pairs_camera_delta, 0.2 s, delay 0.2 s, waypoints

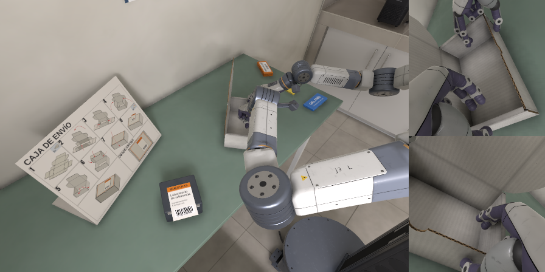R 250 -122 1054, -14 75 65, -96 -26 9, 60, tips 19 28 123, 24 106 124, 8 101 127, -9 39 63, -21 39 59. L 174 -26 897, -7 75 66, 1 66 -75, 30, tips 15 -24 124, 24 -70 125, 6 -69 125, -10 -40 67, -21 -39 59. Base. Camera 764, 0 -66 -75

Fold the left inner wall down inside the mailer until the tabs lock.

R: position x=+3 y=+19 z=+17 rotation rx=-2.7 ry=+1.7 rz=-1.8 grip=+27 thumb thumb_x=-2 thumb_y=-32 thumb_z=+2 index index_x=+0 index_y=+3 index_z=+0 middle middle_x=-1 middle_y=+3 middle_z=+0 ring ring_x=+0 ring_y=+0 ring_z=+1 little little_x=+0 little_y=+0 little_z=+0 | L: position x=-10 y=-46 z=+54 rotation rx=+9.3 ry=+2.5 rz=-2.9 grip=-1 thumb thumb_x=+0 thumb_y=+0 thumb_z=+0 index index_x=+0 index_y=+0 index_z=+0 middle middle_x=+0 middle_y=+0 middle_z=+0 ring ring_x=+0 ring_y=+0 ring_z=+0 little little_x=+0 little_y=+0 little_z=+0 | base forward=+0 left=+0 turn_left=+0.0
